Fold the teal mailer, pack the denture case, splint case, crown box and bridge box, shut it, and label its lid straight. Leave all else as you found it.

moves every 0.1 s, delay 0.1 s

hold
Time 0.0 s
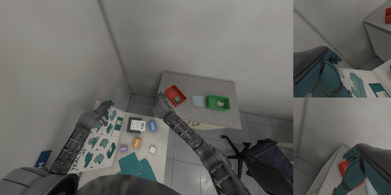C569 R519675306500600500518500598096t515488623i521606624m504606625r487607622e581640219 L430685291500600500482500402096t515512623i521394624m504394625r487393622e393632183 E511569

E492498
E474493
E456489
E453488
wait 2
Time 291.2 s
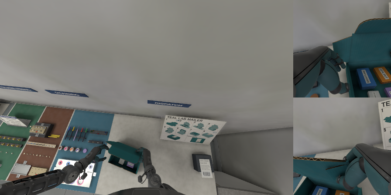C566 R484705236432570521532503595002t515530623i523547624m507548623r490543556e581634163 L426708234552585491486498401041t515481624i524426625m506425625r490460566e359587205 E500566

L478485526507510486500
L486485531503510488500t500502500i500498500m500498500
L496485540499509491500t500507500i500493500m500493500
L504486546495508495500
L511488550495505498500
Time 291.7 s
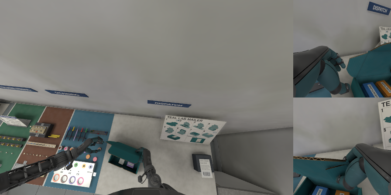C566 R484705236432570521532503595002t515530623i523547624m507548623r490543556e581634163 L417701249568572488471511405045t515483624i524423625m506423625r490460566e359586209 E500566

L516492549497502500500
L522499539499501500500e505514515
L526506525
L527512510
L525517497
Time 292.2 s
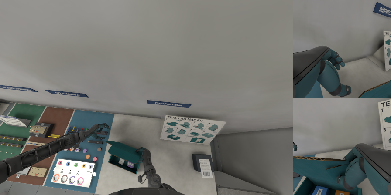C566 R484705236432570521532503595002t515530623i523547624m507548623r490543556e581634163 L427698269568571481466507406054t515488624i524419625m506418625r490460566e361592216 E500566

L517515494
hold
L500501499
hold
hold
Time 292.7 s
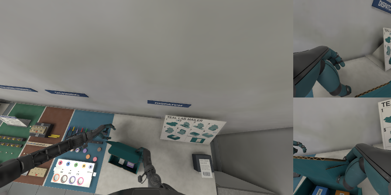C566 R484705236432570521532503595002t516530623i523547624m507548623r490543556e581634163 L434703268568571481467507406054t515488624i524419625m506418625r490460566e363598217 E500566

L498500497
L498499491502500499500
L497499485503500498500
L495501482503500499500
L495501481503500499500
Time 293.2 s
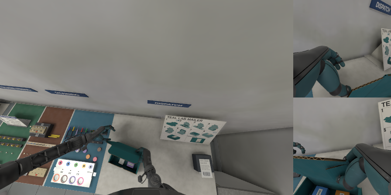C566 R484705236432570521532503595002t516530623i523547624m507548623r490543556e581634163 L434703265569570483467510406054t514488624i524419625m506418625r490460566e363597215 E500566

L496502479503500499500
L499502477503500499500
L503502477503500499500t501502500
L504502481t501504500
Lt501505501
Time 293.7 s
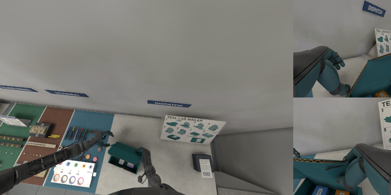C566 R484705236432570521532503595002t515530623i523547624m507548623r490543556e581634163 L433704255570570487467515407050t514484624i524419625m506418625r490460566e362596210 E500566

Lt501507501
Lt502508501
hold
Lt502507500
Lt502507500
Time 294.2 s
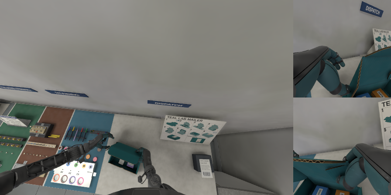C566 R484705236432570521532503595002t515530623i523547624m507548623r490543556e581634163 L433704253570570487467516407052t515486625i524419625m506418625r490460566e362597210 E500566

hold
Lt502506500
hold
hold
hold
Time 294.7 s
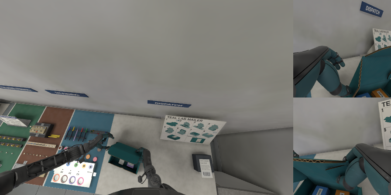C566 R484705236432570521532503595002t515530623i523547624m507548623r490543556e581634163 L433704252570570487467516407055t515489625i524419625m506418625r490460566e362597210 E500566

L505501491499499500500t501497500i500505500m500505500
L510502483498499501500t500496500
L515502481497499501500t500495500i500505500m500505500
L517501485497500501500t501496500i500505500m500505500
L519501489t501497500i500505500m500505500
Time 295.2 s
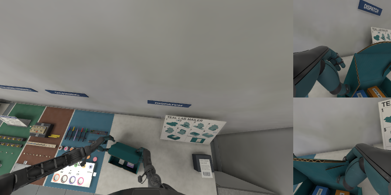C566 R484705236432570521532503595002t515530623i523547624m507548623r490543556e581634163 L436705248570570486468514406045t514483624i524424625m506423625r490460566e362597208 E500566

L519500492t502497500i500505500m500505500
L514500496t502497500i500505500m500505500
L507500497t502496500i499500500m501500500
L506500499i500499500m500499500
L508500499t502494499i499505499m500504499
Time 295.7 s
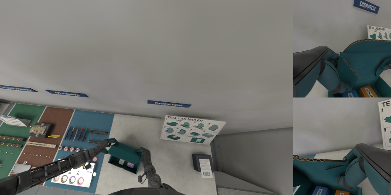C566 R484705236432570521532503595002t515530623i523547624m507548623r490543556e581634163 L444705244569570485467512406035t513478624i524429626m506429625r490460566e363598207 E500566

L509500501t503486497i499511498m499510497r500500497
L507500501t502492498i499507498m500506498
L506499501t502491498i500506499m500505499r500500497
L505499501t501492498i500505499m500504499r500499497
L504499502t501492498i500506499m500505499
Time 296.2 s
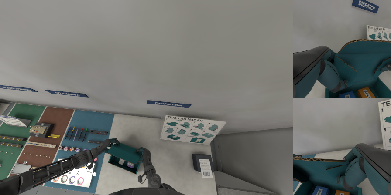C566 R484705236432570521532503595002t515530623i523547624m507548623r490543556e581634163 L447705244569570485467512406022t514470623i523434624m506434624r490460563e364600206 E500566

L503500503t502491498i500506499m500505499
L503499503t502491498i500506499m500505499r500500499
L502499503t502490497i500506499m500505499r500500499
Lt501489497i499506499m500505499r500500498
Lt501489497i499506499m500505499r500499498
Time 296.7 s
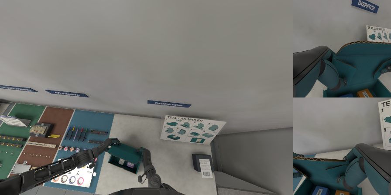C566 R484705236432570521532503595002t515530623i523547624m507548623r490543556e581634163 L449705245569570485467512406009t515464622i523440624m506440623r490459561e364601207 E500566

L499500501t500490497i499507498m500505499r500499498
Lt500489497i499508498m500506499r500499498
Lt501487495i499509497m500507498
Lt501485494i499509497m500508497
Lt501483494i499511497m499509497r500500499
hold
Lt501482493i498511496m499509497
Lt501479490i497512495m500511495r500499499
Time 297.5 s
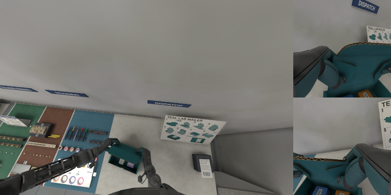C566 R484705236432570521532503595002t515530623i523547624m507548623r490543556e581634163 L449704246570570485468512406003t515461622i524444625m506443624r490457557e364601207 E500566

Lt501476489i497514494m500512494
R499505501 L500500499m499513494
R500503501500500500500 L501500499t501475488i497515494r500501501
R503502501500498500500 L504500498501498500500t502474488
R507502502501496500500 L507501495501496499500t502473486i497516493m499514493
R512502502503494499500 L512501491503494499500
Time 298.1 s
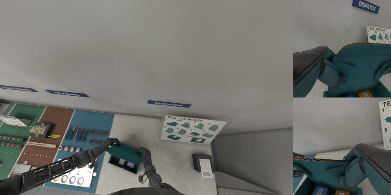C566 R484704236431570519530503595002t515530623i523547624m507548623r490543556e582634163 L449704246570571487469513406002t514461622i522444625m506444624r490458557e364601206 E500566

R517502502505492498500 L516502487504492498500t503471485i497517492m498515492r500499499
R519503500507491498500 L519502484507491498500
R520503500509490498500 L520502482508490498500
R521504498509488498500 L520504479509490499500
R522504497509487498500 L521505479509491499500
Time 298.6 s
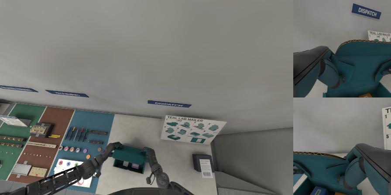C566 R492705235430570516515492599002t516530623i523547624m507548623r490543556e592632167 L456704240573569505484523404001t512460622i520444625m500444624r490457556e367606196 E500566

R522505497509487498500 L521506480509492500500
R520505497509488499500 L520506481508494501500
R517505497508490499500 L517506483506495501500t504472486i500519492m505516492
R513505497507492499500 L514505486506497501500
R508506495508494499500 L509506487508500502500
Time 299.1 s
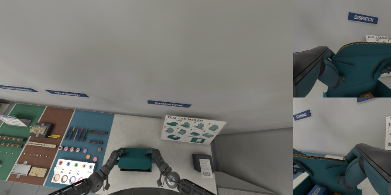C566 R501705233429569512495478597002t516530623i523547624m507548623r490543556e606630176 L464705233571567523495537407001t513461622i526444625m500445624r490457556e375614184 E500566

R504506493510495499500 L506506488509503502500t502470485i492514493m504514492
R501505495507497499500 L503505491507503501500
Lt502468484i492515493m503512493
Lm499511494
hold
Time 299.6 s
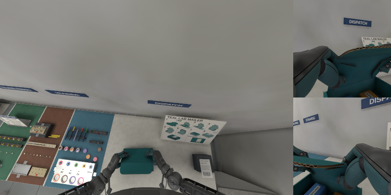C566 R502707231429569515490468594002t516530623i523547624m507548623r490543556e609630181 L466707229570565529493547412002t513462623i524445625m508445624r490457556e378617182 E500566

R501503500501500499500 L502502499501501501500
R501505497505498499500 L502505496505502502500t503470485i496518492m499513494
R501508492510496498500 L501508492509503503500
R501509490512495497500 L501510490512504504500
R501510490513496497500 L501511490513504504500
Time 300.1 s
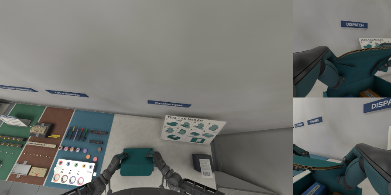C566 R502708229429568520486459590003t516530623i523547624m507548623r490543556e609630183 L466708227569564532489554416002t512461623i518444625m506445624r490457556e380618182 E500566

R501510491513496497500 L501512491513504504500
R501510492512496497500t502525491i497490494m498491494 L501512492512503504500
R501508495508497497500t501509498i499497498m499497498 L501509495507502503500
R501505498503498499500t500499500i500501500m500501500
Rt499498499i498504500m500503500 L501503501500501501500
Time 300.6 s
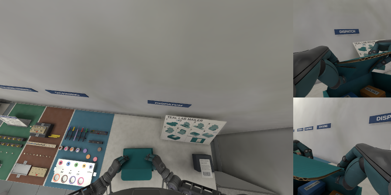C566 R502711225431567529480444580005t516528623i524547624m507549623r490543556e606633185 L466712223568561541482568428003t512462623i518445625m506445624r490457556e385623181 E500566

Rt500496499i500505500m500505500
Rt499486500i501524501m502523501r500498504
Rt500477500i501532500m499533500r500499505
Rt500478500i500522501m499524501r500499505
Rt500484499i499512500m498511501r500499506 Lt503469484i502518492m499513493
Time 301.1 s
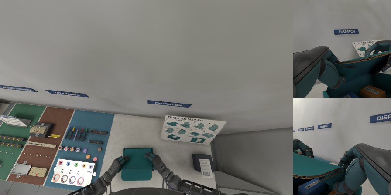C566 R502712225431567528479444580051t515509624i525574625m508576624r490541560e606633185 L466712223568561541482568429002t512462623i518445624m506445624r490457556e385623181 E500566

Rr500499505
Rt501498500
Rt502502501
Rt502504501
Rt502506501
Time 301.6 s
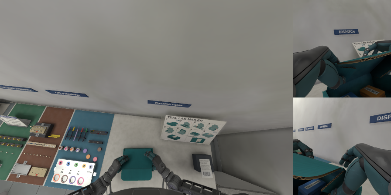C566 R502712225431567528479444580066t515499623i524580625m506581625r490540566e606633186 L466712223568561541482568429002t511462623i519445625m503445624r490457556e385623181 E500566

Rt501506500
Rt500507500 Lt502469484
Rt500507500
Rt499506501 L500503501
hold
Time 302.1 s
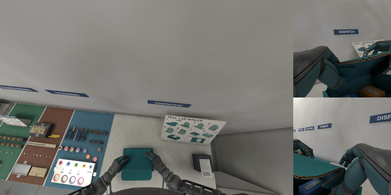C566 R502712225431567528479444580059t516506624i524580625m506581625r490540566e606633185 L466712223568561541482568429002t511462623i519445625m503445624r490457556e385623181 E500566

Rt499504501
hold
Rt500503500
hold
hold
